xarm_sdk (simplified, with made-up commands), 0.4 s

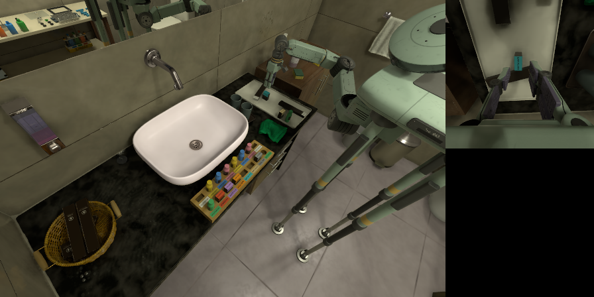R 728 -46 131, -1 0 -100, -15 99 0, 37. Base. Camera 38 905 864, 46 -42 -78, -60 -80 7
arm.set_servo_cartesian([727.9, -46.2, 131.3, -179.9, -0.3, -171.5])
arm.set_gripper_position(260)
base.move(0.0, 0.0, 0.0)

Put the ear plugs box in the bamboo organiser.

arm.set_servo_cartesian([731.7, -50.3, 115.8, -179.9, 0.1, -171.3])
base.move(0.0, 0.2, 0.0)
